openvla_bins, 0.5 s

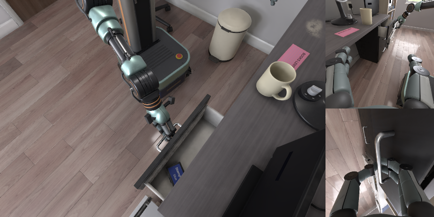R 15 99 682, 30 75 59, 66 28 -70, 0, tips 0 -9 144, 12 5 145, -12 8 146. L 399 -476 782, -30 95 -11, -95 -28 15, 126, tips 0 75 145, 12 -74 147, -12 -74 147. Camera 722, -1 -42 -91

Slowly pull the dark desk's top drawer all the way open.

108 113 136 128 128 128 0 128 128 128 128 128 128 128 128 128 128 128 128 128 128 128 255 128 128 128 128 128 128 128 128 128
